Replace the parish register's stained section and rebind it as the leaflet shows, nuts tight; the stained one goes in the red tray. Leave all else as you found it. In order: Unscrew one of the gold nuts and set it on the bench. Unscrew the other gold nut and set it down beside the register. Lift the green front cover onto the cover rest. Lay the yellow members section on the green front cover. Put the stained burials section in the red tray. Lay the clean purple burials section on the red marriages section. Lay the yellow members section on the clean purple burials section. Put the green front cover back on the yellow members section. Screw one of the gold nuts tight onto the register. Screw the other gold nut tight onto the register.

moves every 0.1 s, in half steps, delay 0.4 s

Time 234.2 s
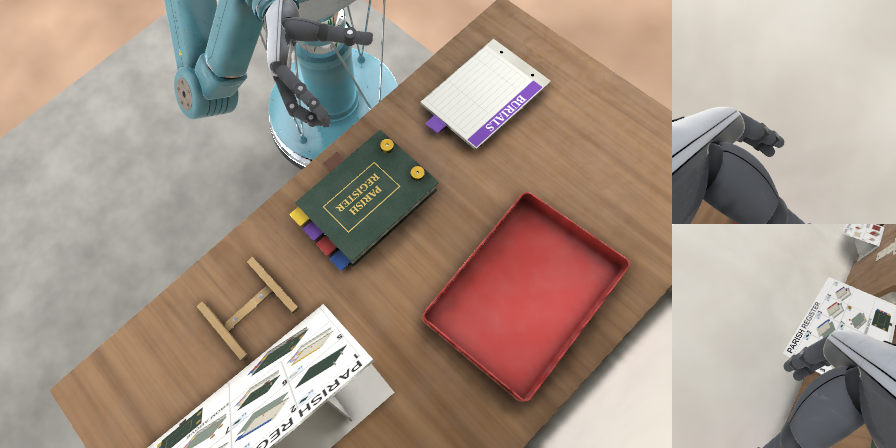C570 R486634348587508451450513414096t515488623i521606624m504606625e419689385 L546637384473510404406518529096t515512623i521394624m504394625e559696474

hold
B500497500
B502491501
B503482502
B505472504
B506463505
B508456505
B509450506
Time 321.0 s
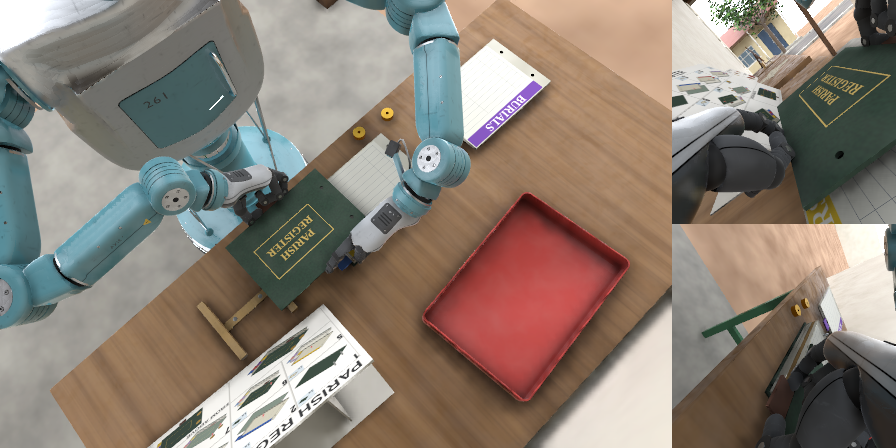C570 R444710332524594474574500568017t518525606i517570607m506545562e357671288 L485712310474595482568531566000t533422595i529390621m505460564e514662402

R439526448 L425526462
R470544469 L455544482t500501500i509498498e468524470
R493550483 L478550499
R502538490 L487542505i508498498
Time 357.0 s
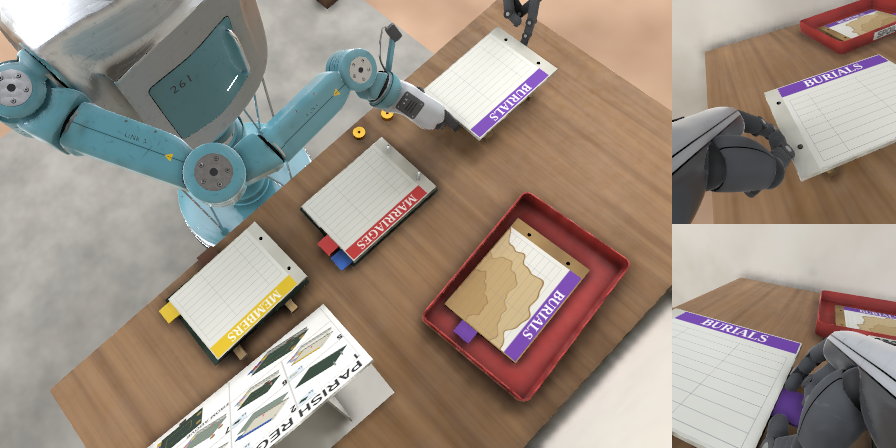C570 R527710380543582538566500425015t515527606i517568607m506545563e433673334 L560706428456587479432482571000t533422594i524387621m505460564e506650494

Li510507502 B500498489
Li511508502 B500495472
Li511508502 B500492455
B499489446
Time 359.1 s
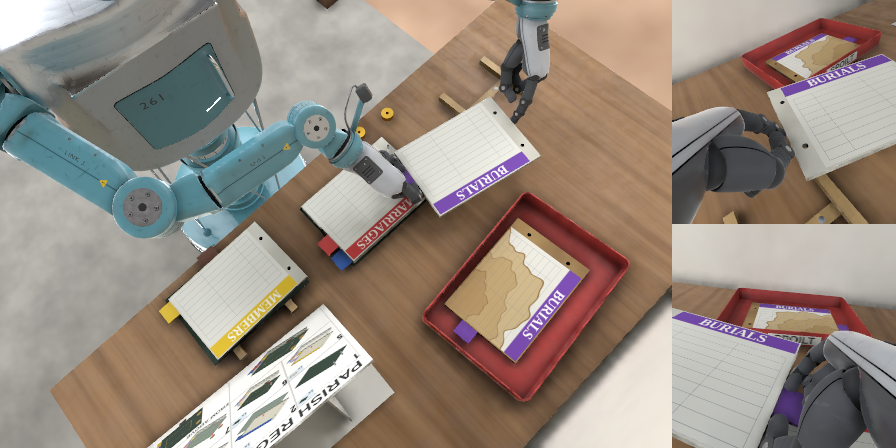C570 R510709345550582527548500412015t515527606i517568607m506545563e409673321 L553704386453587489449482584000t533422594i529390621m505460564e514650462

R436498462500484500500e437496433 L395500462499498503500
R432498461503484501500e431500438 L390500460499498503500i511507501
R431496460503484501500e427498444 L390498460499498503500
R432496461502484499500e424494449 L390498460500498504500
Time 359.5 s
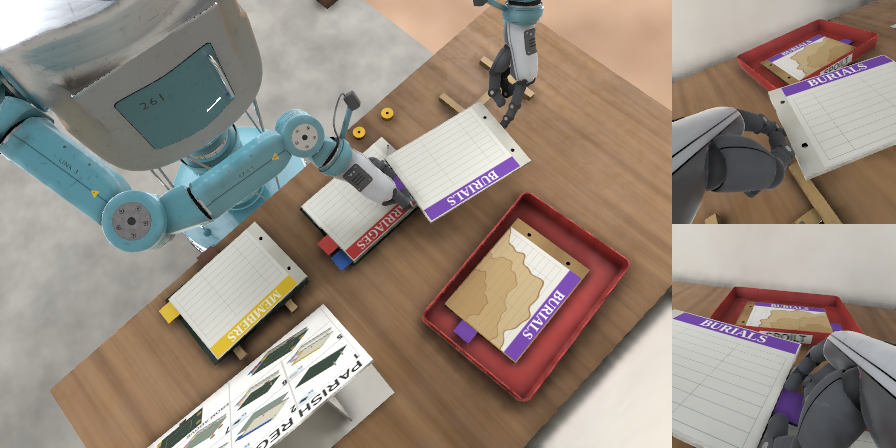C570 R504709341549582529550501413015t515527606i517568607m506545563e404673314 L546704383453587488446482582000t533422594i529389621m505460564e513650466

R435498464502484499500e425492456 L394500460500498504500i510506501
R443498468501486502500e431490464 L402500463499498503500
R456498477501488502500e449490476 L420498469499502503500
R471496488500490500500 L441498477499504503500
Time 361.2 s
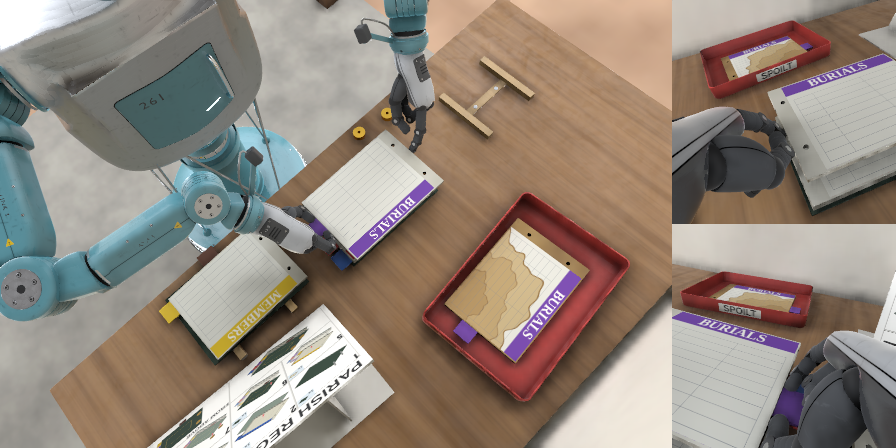C570 R469710325542583538565502424015t515527606i517568607m506545563e368673291 L503706374454587480432481571000t533422594i529391621m505460564e508652474

R507500512502498499500 Li509506502
R505502513 L489502494
Li510505501
R507500512 L486504493i510503500
R507502512 L486504493i510502500
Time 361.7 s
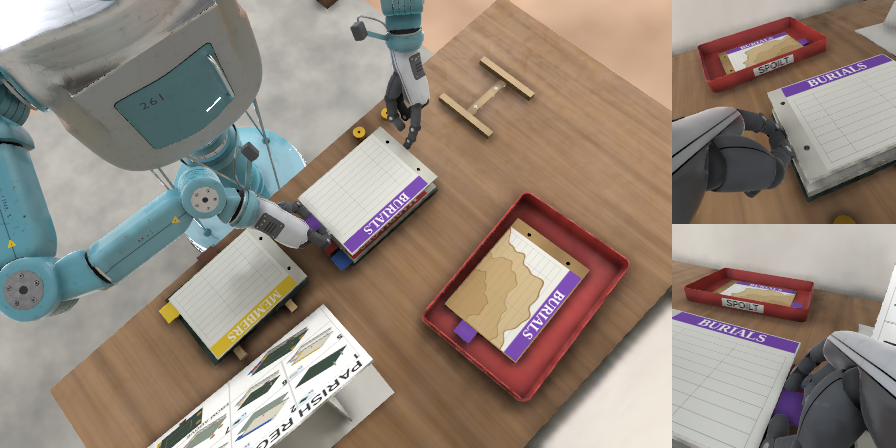C570 R468711327542583537564502423015t515527606i517568607m506545563e368674292 L502707375454586480433480571000t533422594i529392621m505460564e507652476

R507502512 L486504493i510502500
R507502512 L488504492
R507502512500498500500 L489506494
hold
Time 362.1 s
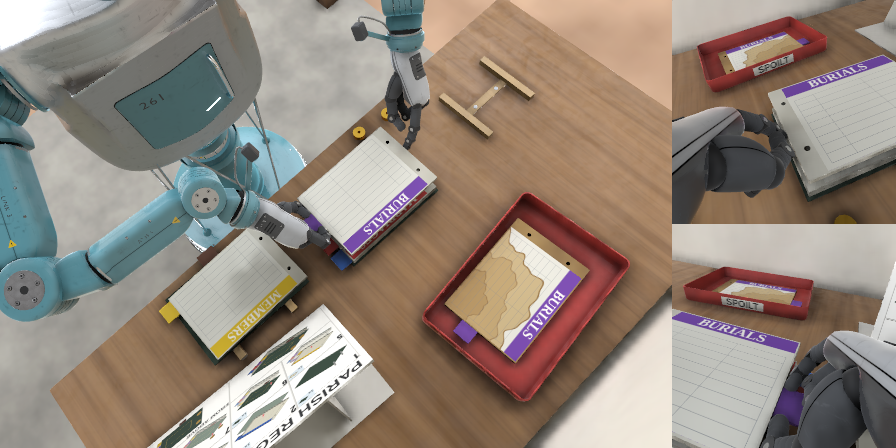C570 R468712327542583538564503423015t515527606i517568607m506545563e368674292 L502707375454586481433480572000t533422594i529392622m505460564e507652475

hold
L486500493i509505501
hold
hold
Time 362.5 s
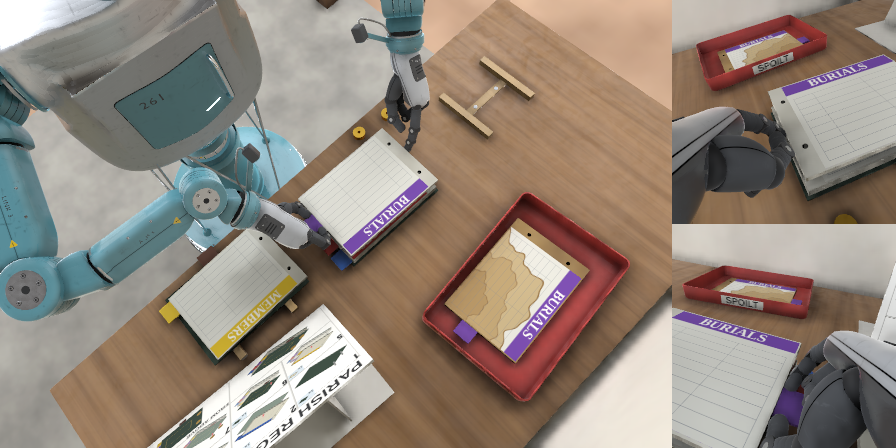C570 R468713327542583538564503423015t515527606i517568607m506545563e368675292 L502708375454586481433480572000t533422594i529389621m505460564e507652475

R506500510499496498500 L486500493
R508500510499494498500 L484502494
R508502510 L484506494496508502500i509506501
R507504512499496498500 L484506494
R505506513e509498501 L486506493i509506501
R507504512e509498501 L486506493498510501500
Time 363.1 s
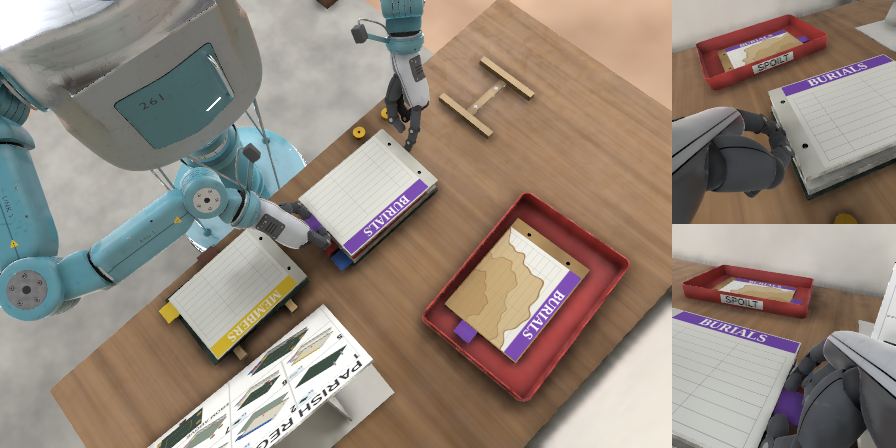C570 R468713327542583537564502423015t515527606i517568607m506545563e368675292 L502708375454586481433480571000t533422594i529389621m505460564e507652475

R509502511 L486506493
R507502512 L487506495
R507502512 L486504493
L486502493
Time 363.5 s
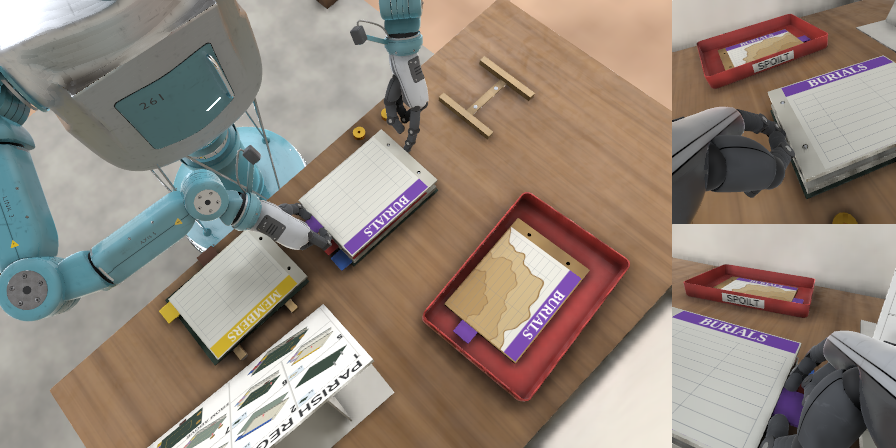C570 R468714327542583537565502424015t515527606i517568607m506545563e368675292 L502710376454586480432481571000t533422594i529390621m505460564e507652476

hold
hold
R507504512 L486508493
R507512512 L486516493
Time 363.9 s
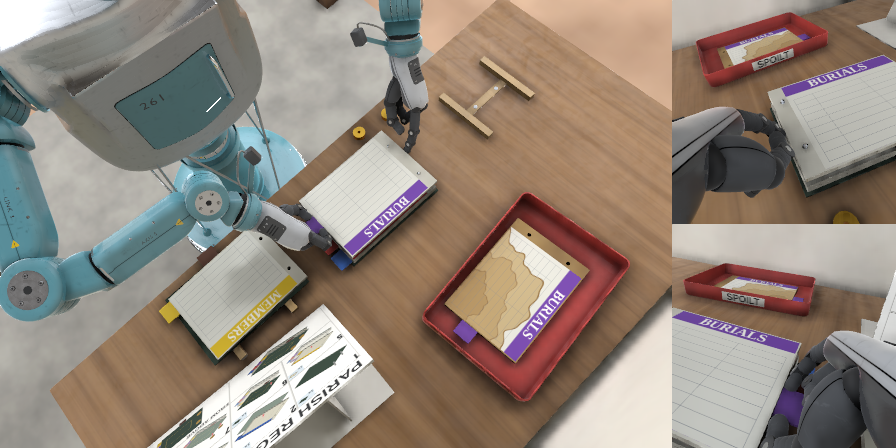C570 R468715327542583537565502424015t515527606i517568607m506545563e368676292 L502711376454586480432481571000t533422594i529390621m505460564e507653475

R507516512 L488518492
R507514512 L488516492i509506501
L486510493
L487504495
R506498508 L493500499
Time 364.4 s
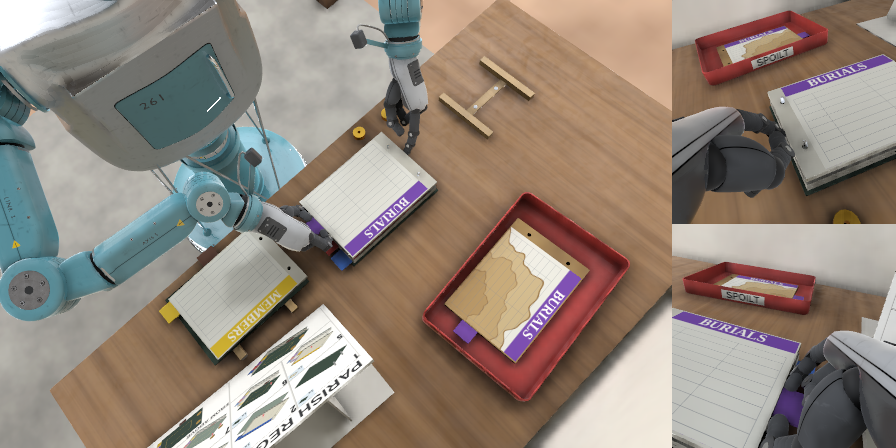C570 R468716327542583537565502424015t515527606i517568607m506545563e368676292 L502712376454587480432481571000t533422594i529390621m505460564e507653475

R503498507 L500500504
R502498506 L506498508
R502498504 L506498510
L504500505i504504502
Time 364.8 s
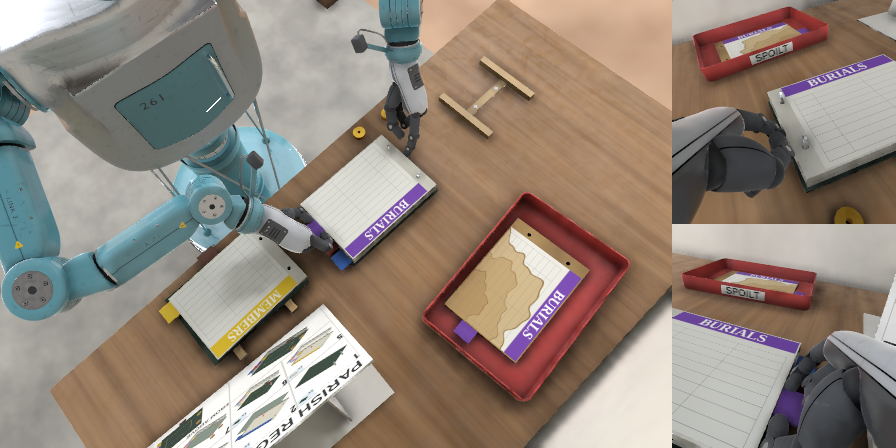C570 R468719327542583537565502424015t515527606i517568607m506545563e367678293 L502715376454587480433481571000t533422594i529390621m505460564e508653475

Li501503501
Li499501501
L498500501i498501501
Rt502511496i502490496 Li498499500
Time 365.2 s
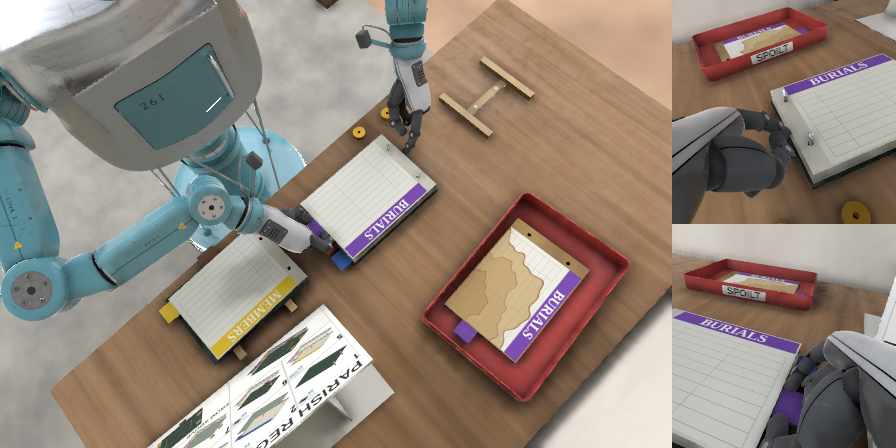C570 R468719327542583538565502424015t516527606i517568607m506545563e367678293 L503714377453586480434481573000t533422594i536393622m505460564e506653476

R501498502t501504499i501496499 Li498500500
Rt500499500i500501500 Li496496498
Rt500498500 L503500501i495496498
Rt500498500i500502500
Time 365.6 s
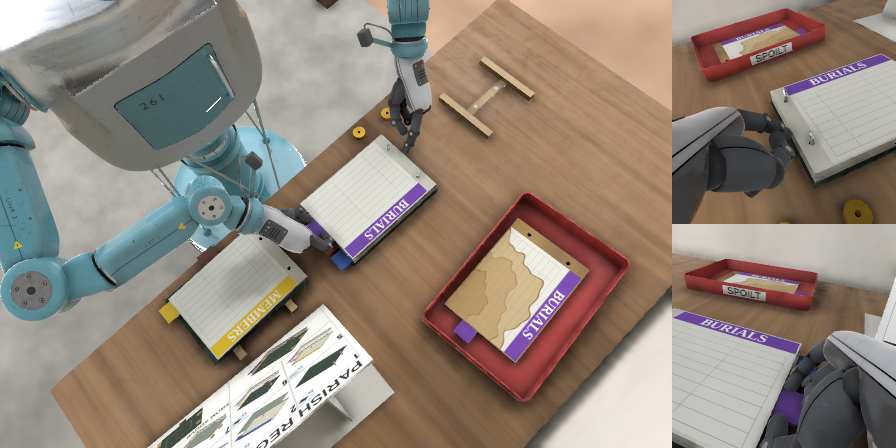C570 R468719327542583538565502424015t516527606i517568607m506545563e367678293 L503714378453586481435481574000t533422594i535395623m505460564e506653477

Rt500497500i500502500
Rt499494501i499506500m500499502
Rt499493500i499508500m500499506 Li500499500
Rt500493500i499508500m500498507
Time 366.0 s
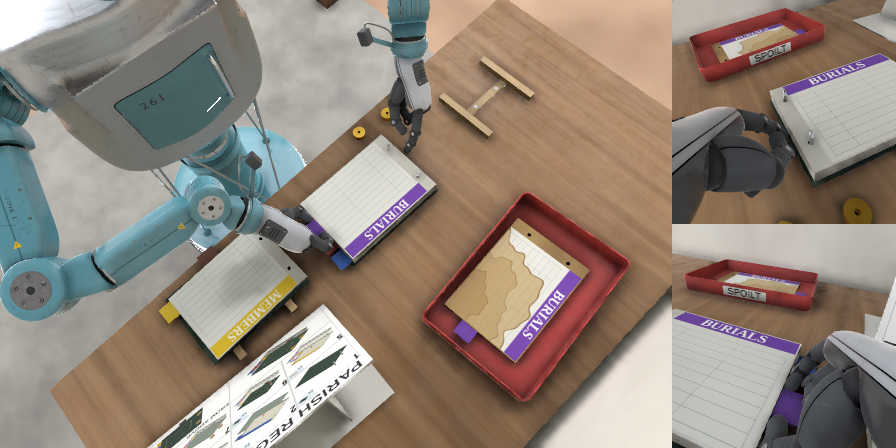C570 R468718327542583538565502424017t516525606i517570607m506545563e367678293 L504714378453586481436481574000t533422594i530392621m505460564e506653477

Rt500495500i499506500m500499507
Rt501496500m500500506
Rt502497500i500499500
Rt502502500i501497500
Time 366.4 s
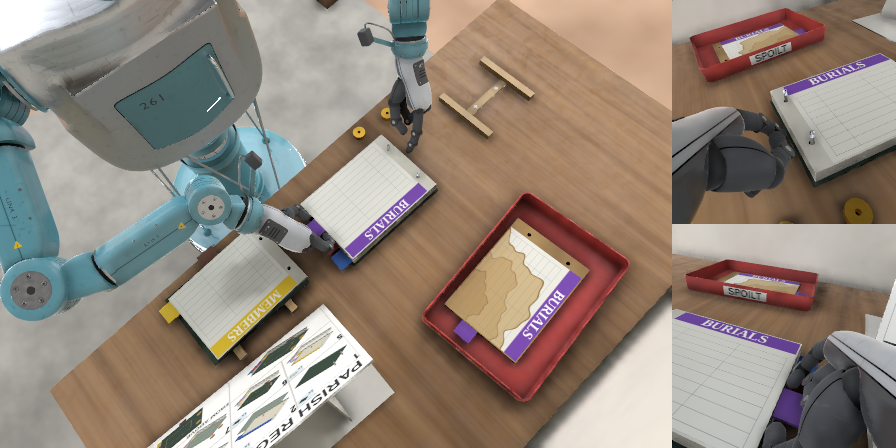C570 R468718328542583538566502425026t514519607i516576607m506544566e367678293 L504714378453586481436481574000t533422594i529390621m505460564e506653477

Rt502506499i501493499m500500499 L501498502
R500500500t502509498i501491498m500500497
Rt501500500i499500500m500500501
R499498498t501496501i499503501 L502496499
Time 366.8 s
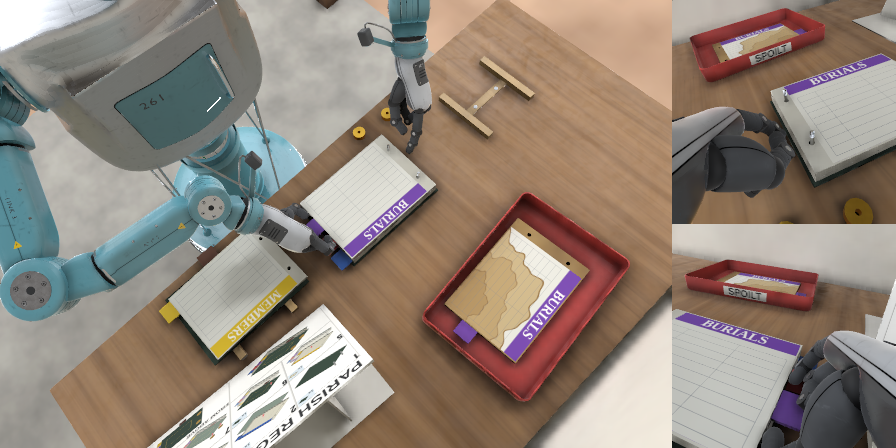C570 R468718327542583538566502425031t515515607i516579607m506543573e367678293 L504714378453586481436481574000t533422594i529390621m505460564e506653477

R499486498t500494501 L503484501
R497472499t501495501 L503472503
R497466499t500498500 L502468504
R498470496t500501500e501476493 L501472502
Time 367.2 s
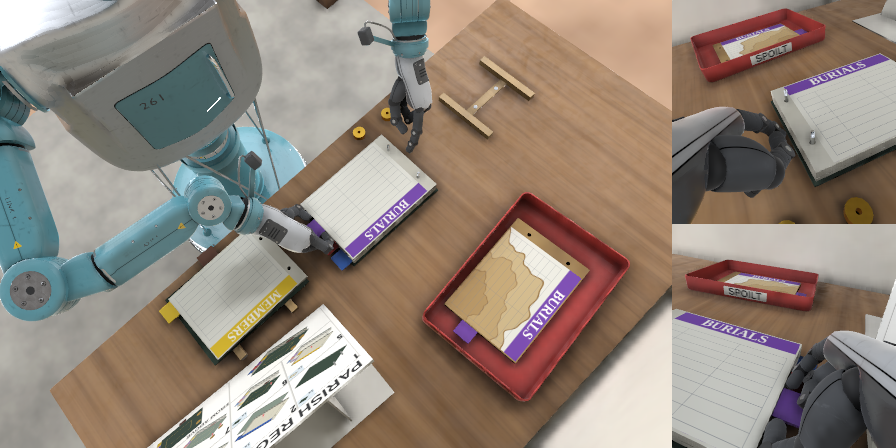C570 R468718327542583538566502425023t516521606i517574607m506543573e367678293 L504714378453586481436481574000t533422594i529390621m505460564e506653477

R499482498 L500482500
hold
hold
hold
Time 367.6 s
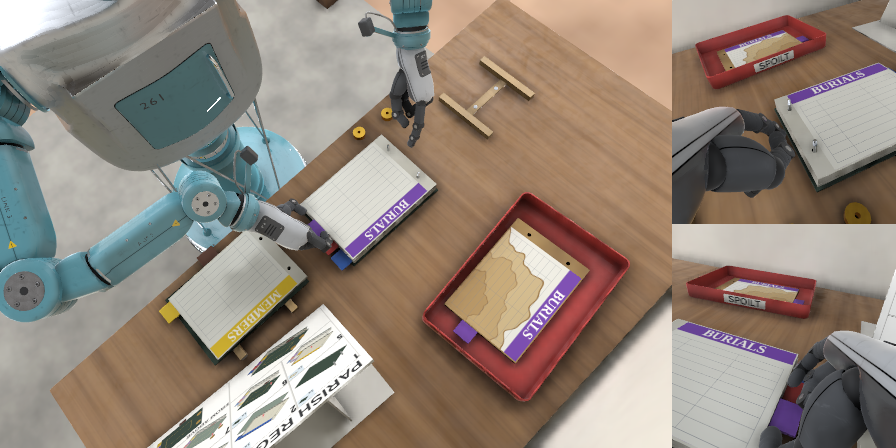C570 R467713327542583538566501425030t516515607i516576607m506543574e367675292 L504709379453586481435481574000t533422594i529390621m505460564e505653478

R485500485 L485498485
R464498467 L466498466
R443498448 L445498447
R430498436e408478482 L431496434
R424498428500498500500e399470486 L424496423500498500500e550486403
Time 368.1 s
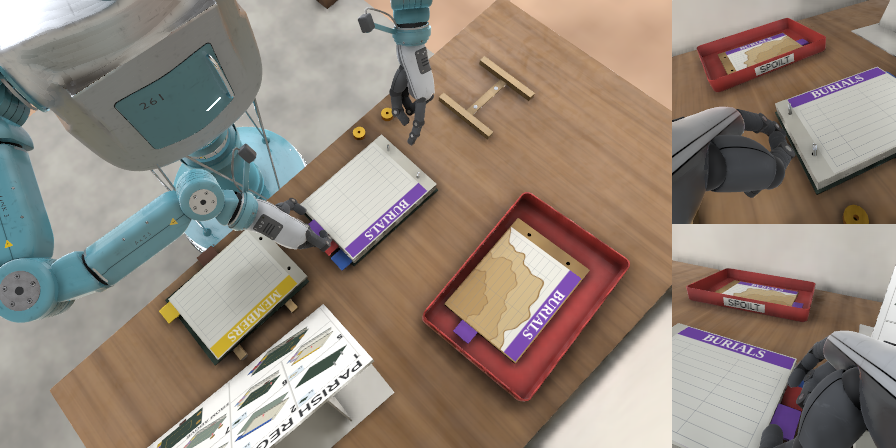C570 R467711327542583538566502425028t516517607i516576607m506543574e367673291 L504707378453586481436481574000t533422594i529390621m505460564e505652478

R422496424e396468494 L423496420e548482387
R419496430502498499500e395470503 L419496426499498498500e538484380
R411496438e394470512 L414496434e526490376
R407496444500498500500e396470520 L409496438e516494372
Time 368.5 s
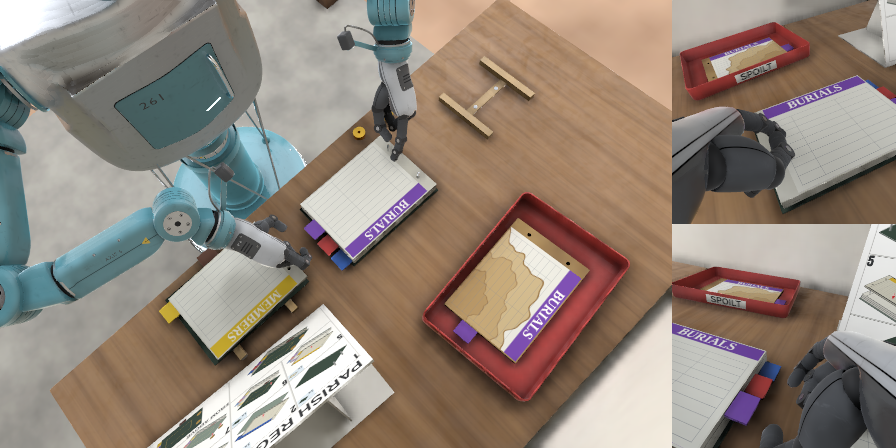C570 R456711317542583538566501424028t516517607i516577607m506543574e353671288 L494706368453586481436481574000t533422594i529390621m505460564e512651468

R406496446e399468529 L406496442500498500500e504498366
R400498453500498500500e401468537 L401496451e487500362
R395498462e402468546 L396496459499498498500e478502364
R395498468 L396496464e466504367
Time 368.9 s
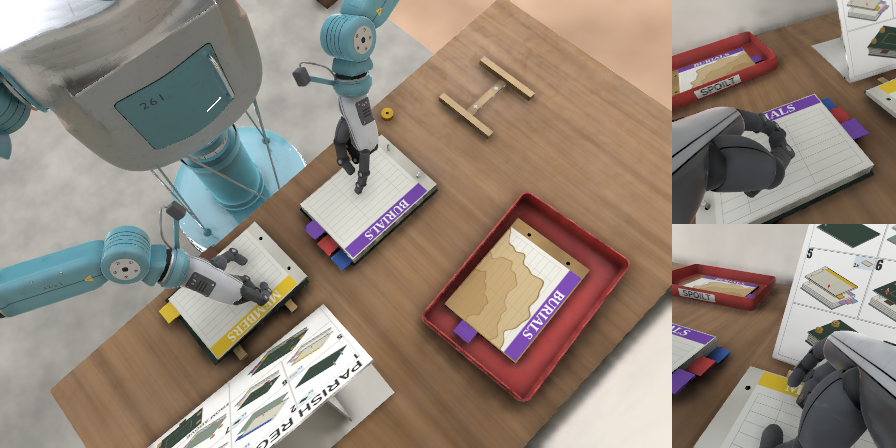C570 R439710303542582539567501425028t516517607i516577607m506543574e331664288 L477706353454587481435481573000t533422594i529390621m505460564e520648443

R404500473500498500500 L402500468e455508378
R432512483 L429514480e462516414
R462524497 L458524494498498501500e475522452
R486522504 L485520500
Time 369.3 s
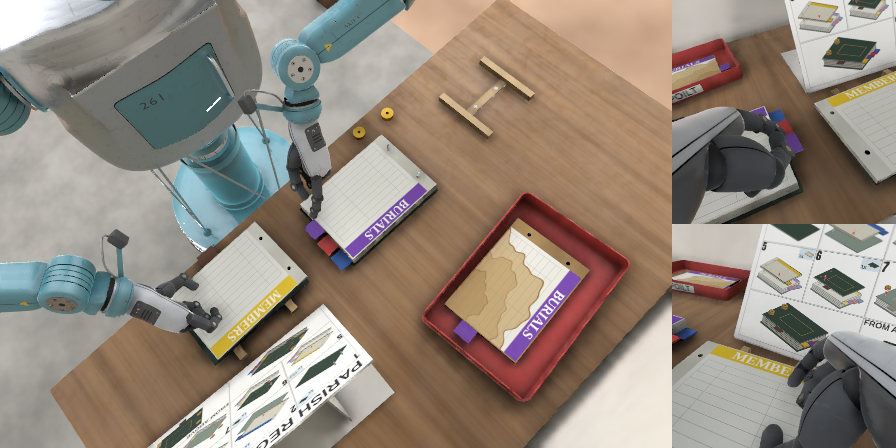C570 R418709293542582539567501426028t516517607i516577607m506543574e309658296 L456705342455587480434482573000t533422594i529390621m505460564e518648414

hold
L498502501
R500500500
R500502500 L500502500
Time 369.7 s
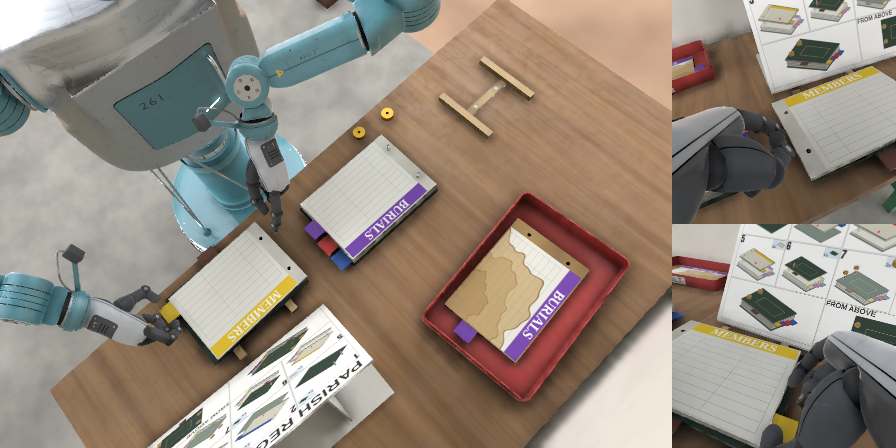C570 R403712289542582539568500426028t516517607i516577607m506543574e297655305 L440707337455587479433483572000t533422594i529390621m505460564e511651395

R500516500 L498516501
R499530503 L496530502
R502532504501498497500 L496534502
R502528504 L498528501
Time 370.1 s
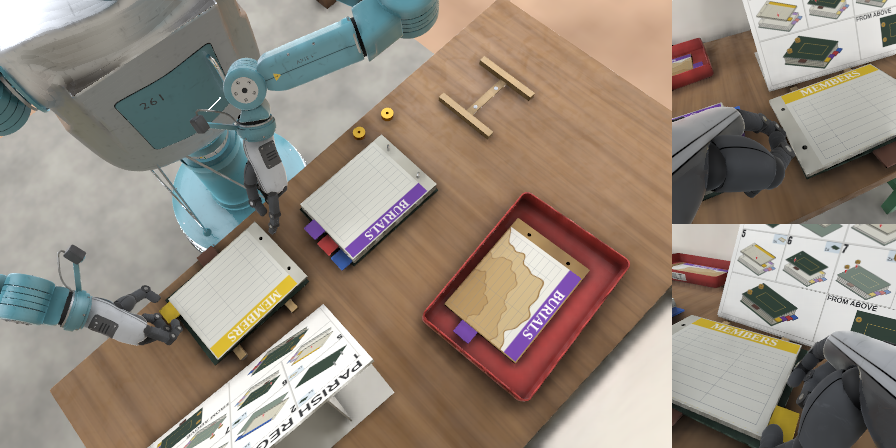C570 R402713289542582539568500426028t516517607i516577607m506543574e297655305 L440708337455587479433483572000t533422594i529390621m505460564e510652394

R501516502500500500500 L500516500
L500506500
Ri500501501
hold
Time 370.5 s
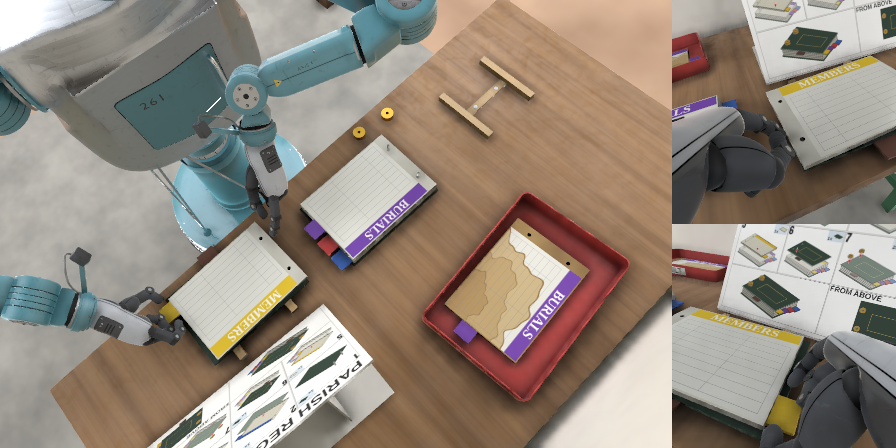C570 R402718290542582539568500427028t516517607i516577607m506543574e298656304 L439713338455587479433483572000t533422594i529390621m505460564e510656394

Rt500503500i500498501
Rt501509500i501492501
Rt501508500i500496501 L499500498
R501504502t500505499i500496499m500500498
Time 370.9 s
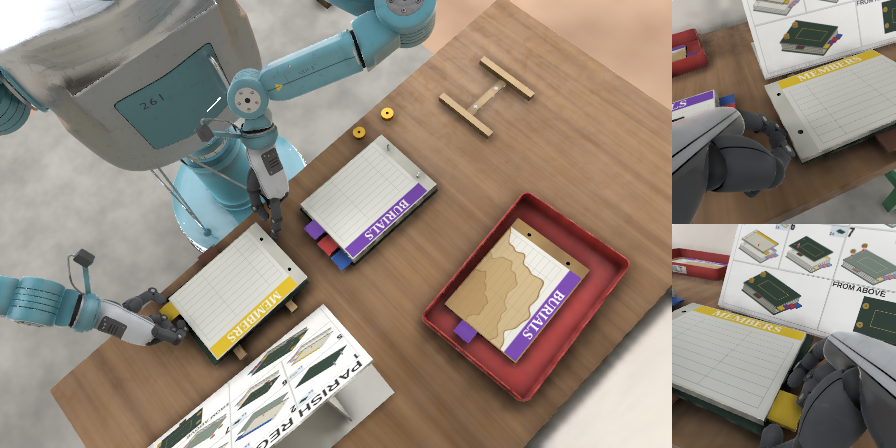C570 R402719290542582539568500427028t516517607i516576607m506543574e298657304 L439715338455587479433483572000t533422594i529390621m505460564e510657394

Rt500509497i501492497m500500497
Rt501512495i502488495m500500497
Rm500500497
Rt501513495i502489496m500500497
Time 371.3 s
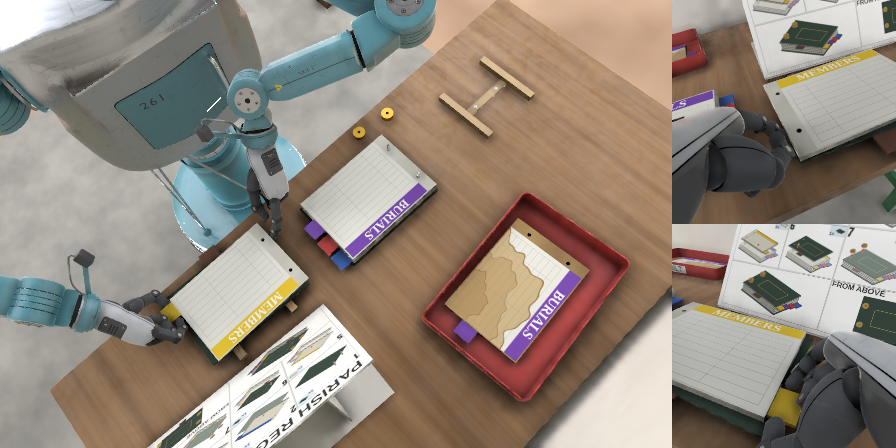C570 R402719290542582539568500427018t517524607i517571607m506543574e298657304 L439715337455587479433483572000t533422594i529390621m505460564e510657393

Rt501511496i502490497m500500497
Rt501512496i502489496m500500497
Ri502488496m500500497 L499500498
Rt501512495m500500497
Rm500500497
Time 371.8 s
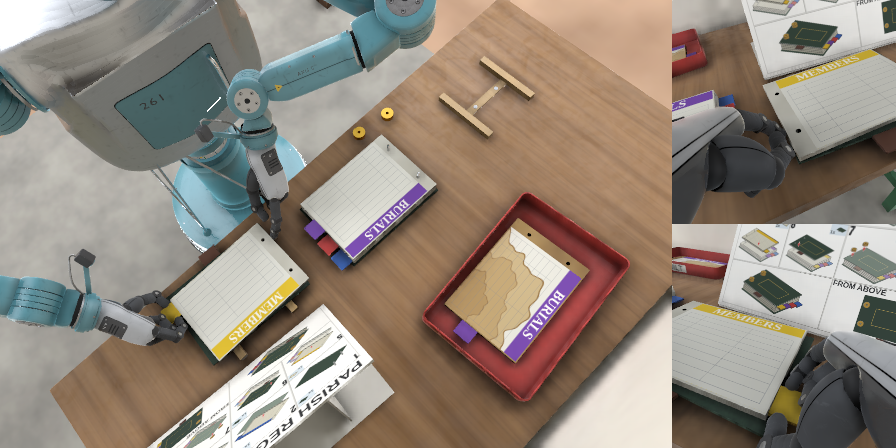C570 R402719290542582539568500427015t517527606i517569606m506544569e299657304 L439715337455587479433483572000t533422594i529390621m505460564e510657393

L499500498
R502502504m500501498 L497500497
R502502506 L492500497
R505502507 L487500495i501501500
R505502507 L484500492e488496481
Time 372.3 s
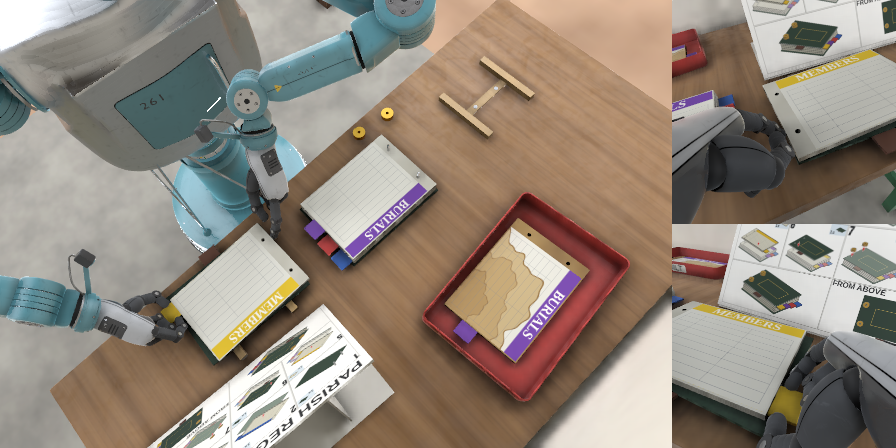C570 R402719290542582539568500427015t517527606i518569606m506544565e299657304 L439715337455587479433483572000t533422594i529390621m505460564e510657393

R506498508 L483500490i503502501
R506488508 L485488491i503503502
R506474508 L490474496i507504502
R507462506 L490462498i508507503
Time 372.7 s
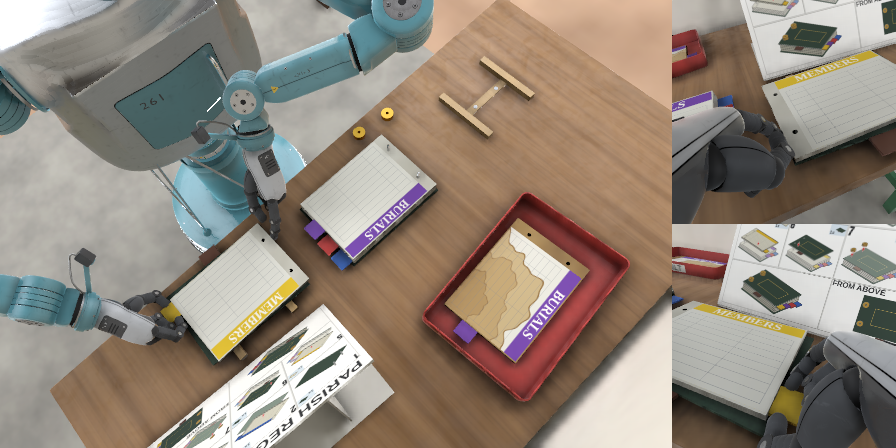C570 R402719290542582539568500426015t517527606i517569606m506545563e299657304 L437715337456587478432483571000t533422594i525388620m505460564e509658392

R507458506 L491460499i510506502
R507462506 L492462497i510507503
R506468504 L492468497i511507503e500472500
R507478506 L492480497i511508503
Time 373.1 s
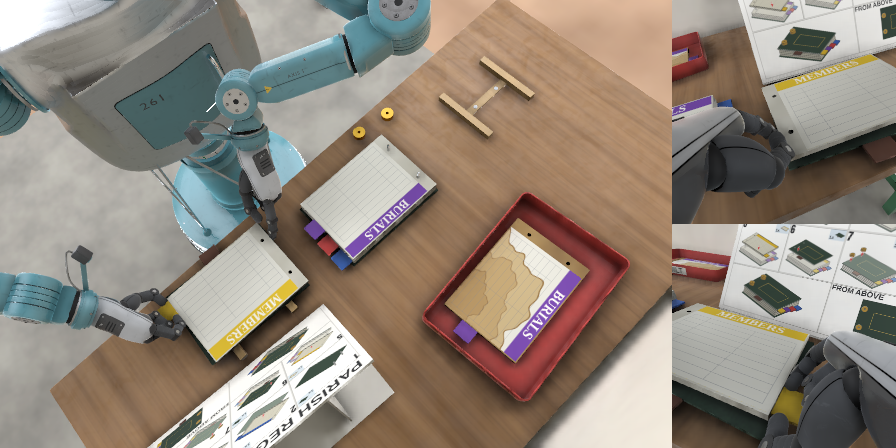C570 R402716291542582539568501426015t516527605i517569607m506545563e298656304 L436712336456587478431483570000t533422594i523386620m505460564e507656389

Li511507502
Li509506502
Li510506501
R512498508 L492496497
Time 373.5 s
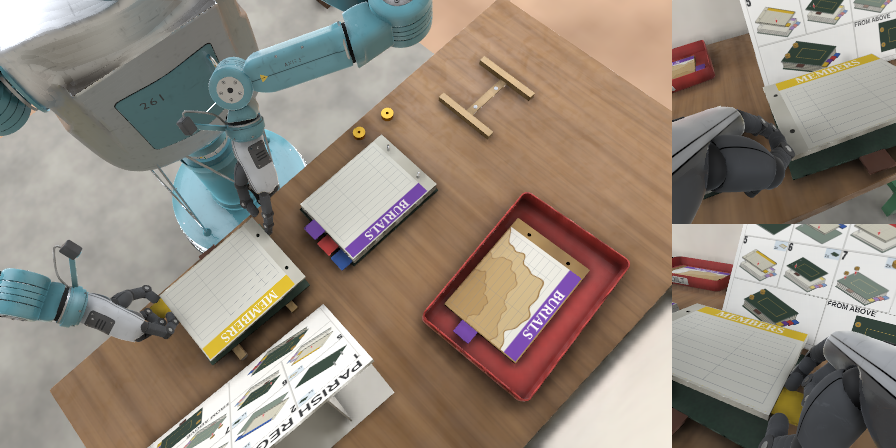C570 R402709290542582539568501426015t516527605i517569607m506545563e296654306 L436705336456587478431483570000t533422594i525387621m505460564e507651389

R531498511499498498500 L512498502498508501500i510508502
R553498517 L537498506i510511502
R580498525 L565500514i510512503
R603498533497498497500 L583500522i511511502e548492608
R615498536t503512497i502487494 L595500525496510500500i511510502e544490625
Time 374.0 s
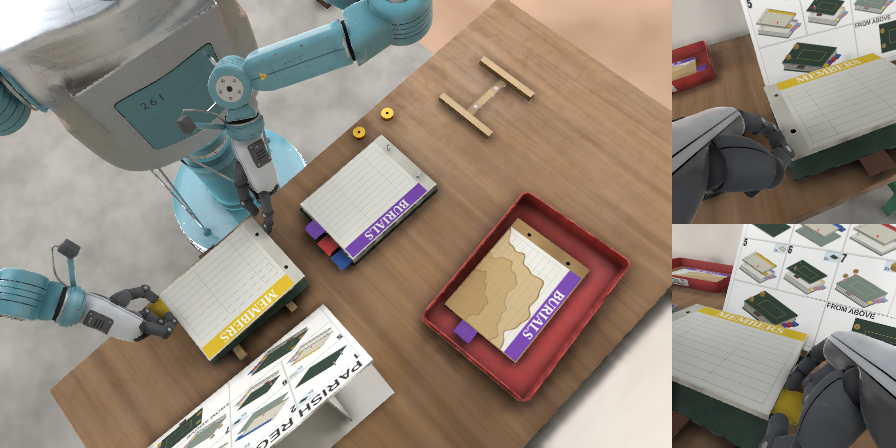C570 R402709290542582539568501426015t516527605i517569607m506545563e296654306 L437705336456587478430482569000t533422594i525387620m505460564e508649389

R618496539e610526447 L598498526i511510502
R615496547498498496500e612528457 L594498532496510500500i511510502
R610496556e611530469 L589498541
R603496563498498496500e611534479 L581500548497510499500i511509502
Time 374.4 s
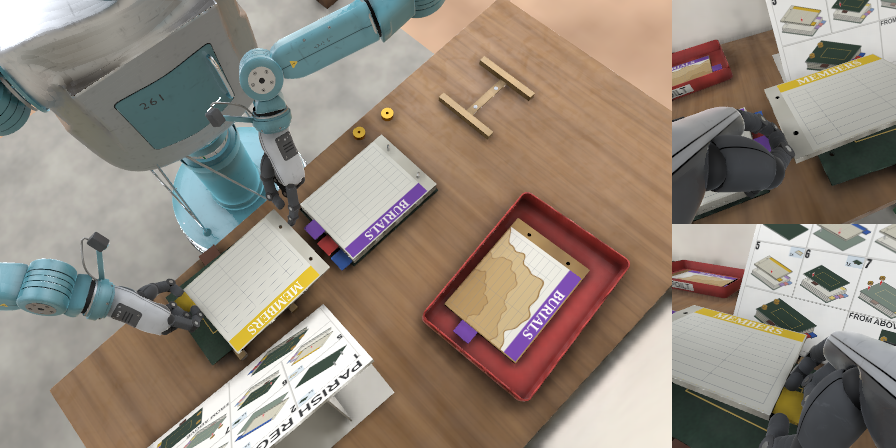C570 R416709293542582539568500426015t516527605i517569607m506545563e307658297 L451705339457588478430483569000t533422594i526391621m505460564e516649405

R599496569e612532488 L576500552
R592496579497498497500e609532495 L568500563496510500500i511507501
R585496588496500495500e608532504 L563498571i511506501
R580496588e607530511 L556500572i511505501
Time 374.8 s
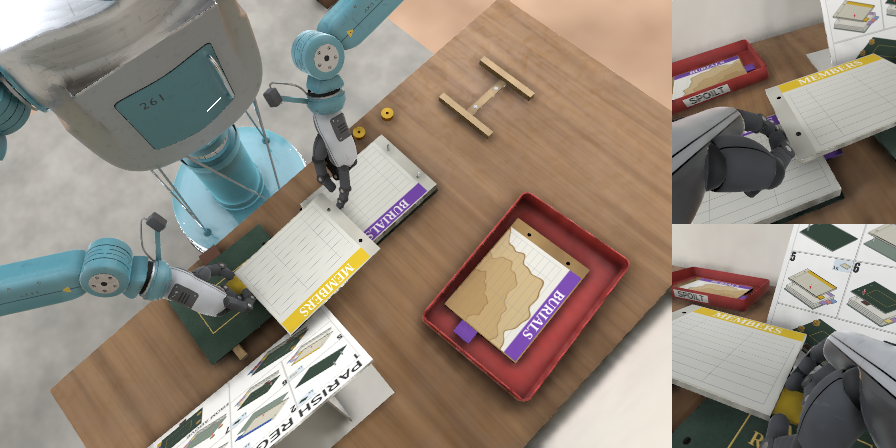C570 R438709301543582538568499426015t515527605i517569606m506545563e329663289 L473705347458588477430484569000t533422594i528394622m505460564e521648433

R575496581498498496500e601524518 L552500563497510499500i510504501
R560496566e581518518 L539500546i510504501
R543496551e559512516 L522500532i510504501
R527496532 L504500516i510505501
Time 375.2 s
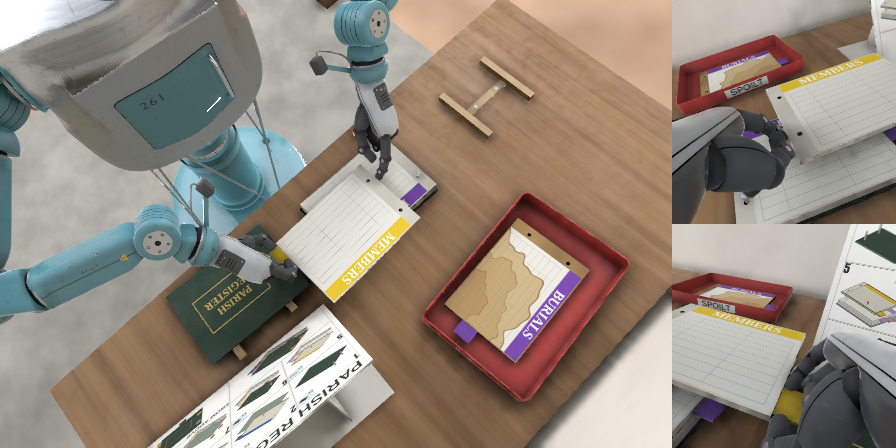C570 R455709314544582536567497426015t515527605i517569606m506545563e349669288 L490705361459588476430486570000t533422594i529394622m505460564e516649459

R514496518 Li510505501
Li510504500
hold
R507498512 L485502495
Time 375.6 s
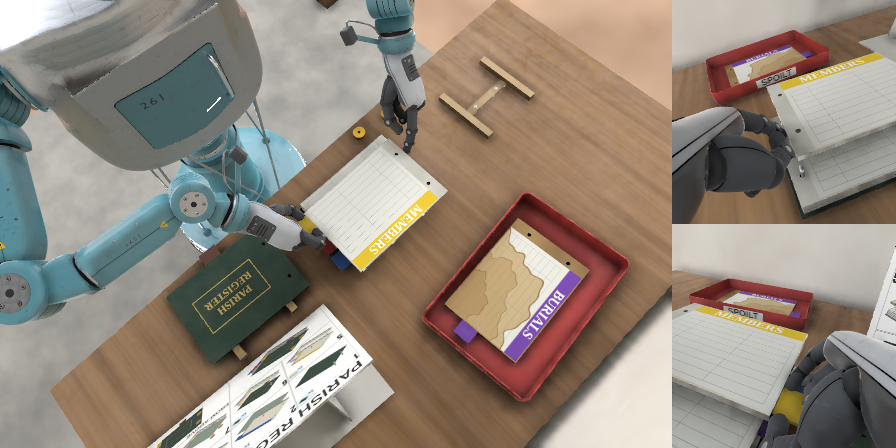C570 R466709326544582536567496426015t516527606i517568606m506545563e365673291 L502705373460588476429487570000t533422594i530390622m505460564e508652475

R500498520 L479504502496510502500i509508502
R493500529499498498500 L474506511i508509502
R489502535497498499500 L468508518i508510503
R487504536 L467512520496510502500i508511503
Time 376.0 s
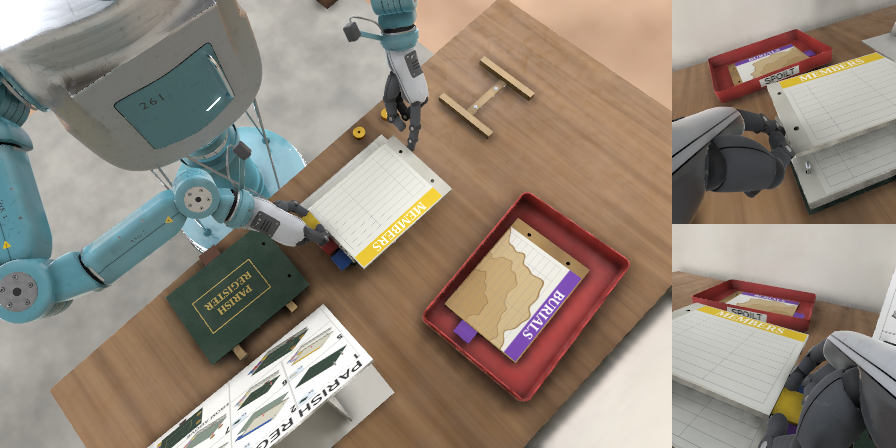C570 R467709327545582536567496426015t516527606i517568606m506545563e366673291 L502705374460588476430487570000t533422594i530387620m505460564e507652476

R490506532 L469514515i507511503
R496508526 L473512509
R501504517 L481508501
Li508509502
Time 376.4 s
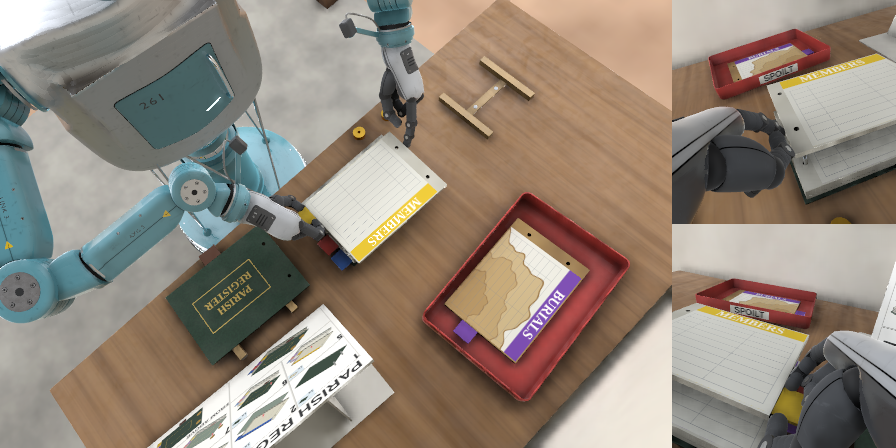C570 R465710330545582535567495426015t516527606i517568606m506545563e366675292 L500706377460588475429488570000t533422594i530388620m505460564e504653479

Rt504512497i502488495
L486500493
R508498508499498498500
L485500491i508507502
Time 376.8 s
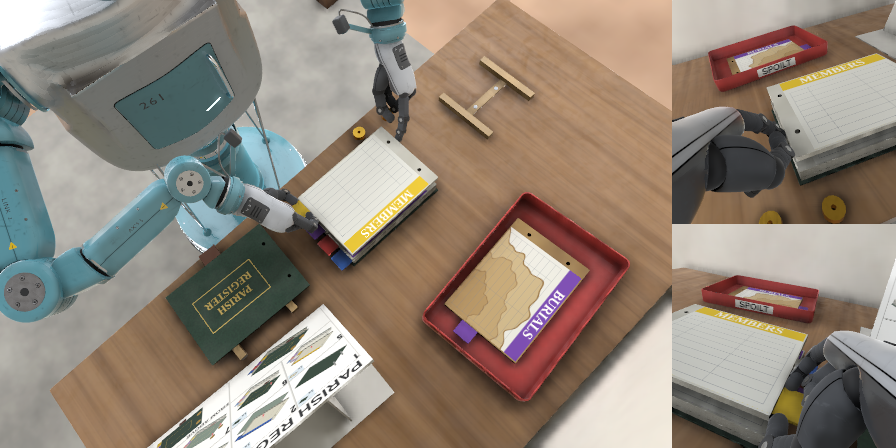C570 R462712334545582535567495426015t516527606i517568606m506545563e365677292 L498708380459588474430488570000t533422594i529391621m505460564e501654483

R508500508 L487498490500512500500
R508500508 L487500490
R508502508499500498500
L486504493i509508501
R506502510
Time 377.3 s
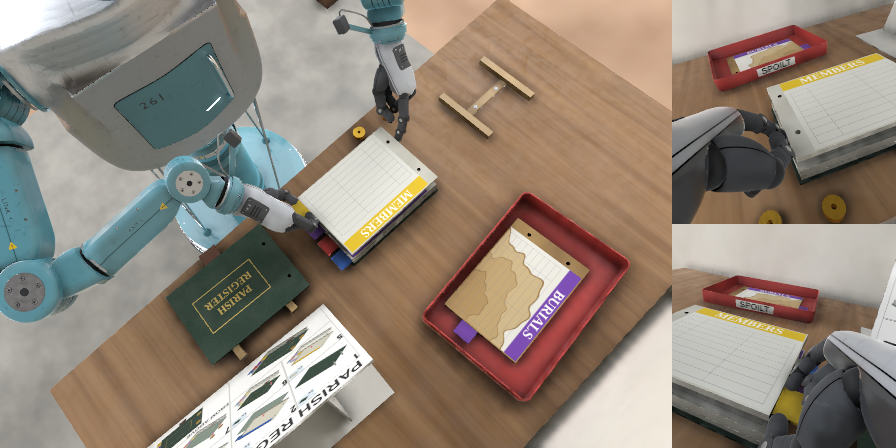C570 R462712334545582535567495426015t516527606i517568606m506545563e365677292 L498708380459588474430488570000t533422594i529391622m505460564e501654482

R508502510 L486506493
R508502508
hold
L485502495i509508502
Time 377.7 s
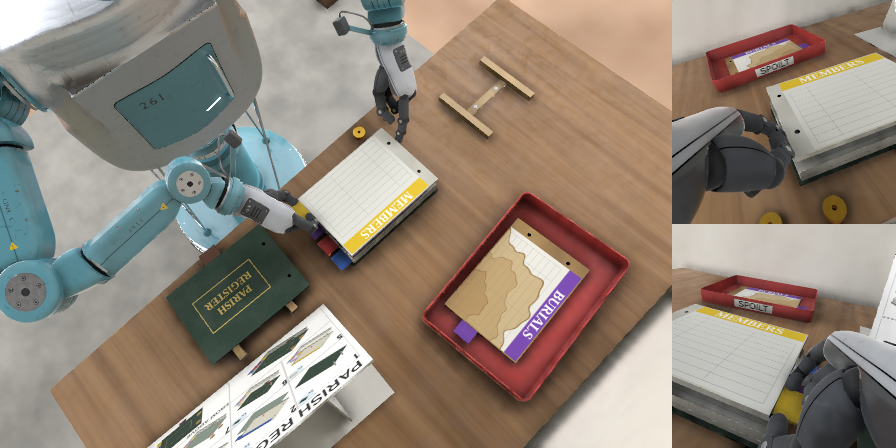C570 R462712334545582534566495425015t516527606i517568606m506545563e365678292 L498709380460588475430488571000t533422594i528391622m505460564e502654482

hold
hold
R508500510499498498500 Li509507502
L484502494
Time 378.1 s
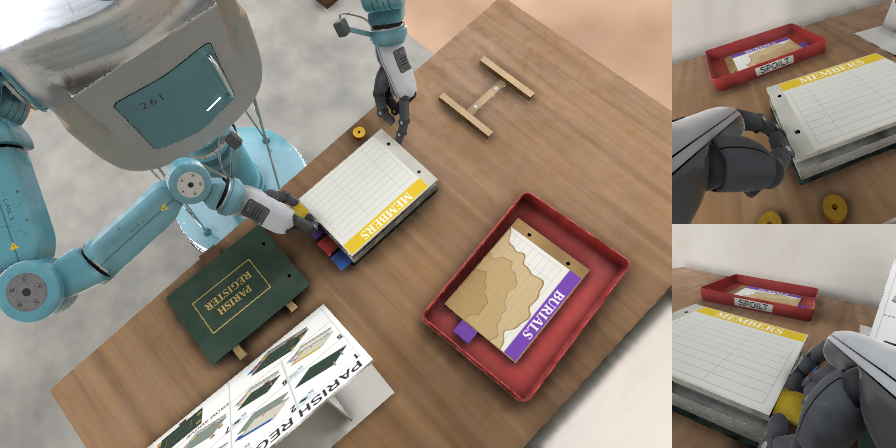C570 R462713334545582534566495425015t516527606i517568606m506545563e364679293 L498709379460588475430488571000t533422594i528391621m505460564e502654482

R508502508 L484506494497510499500
R508504508e507498501 L484508494
R508504510e509498501 L486506493
R508502510 L486506493
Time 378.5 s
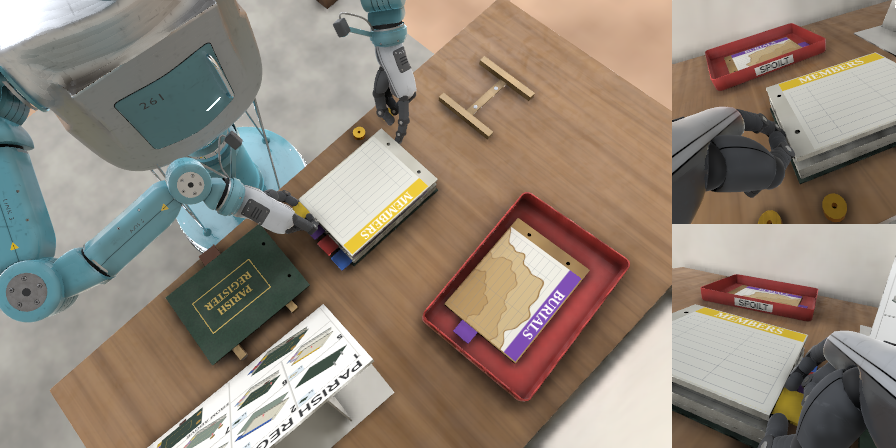C570 R462713334545582534567494426015t516527606i517568606m506545563e364679293 L498710380460588475430488571000t533422594i528390621m505460564e502654482

R508502510 L486506493i509509502
R508502510 L486506493
R508502510
hold
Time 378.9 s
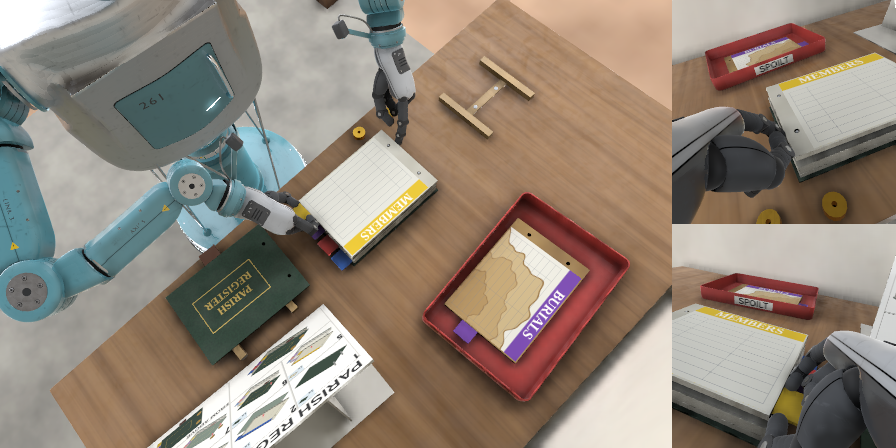C570 R462715334545582534567494426015t516527606i517568606m506545563e364679293 L498711380461588475430489571000t533422594i529390621m505460564e502653482

Li509508502
hold
R508496510
R508494510 L484504494500508504500
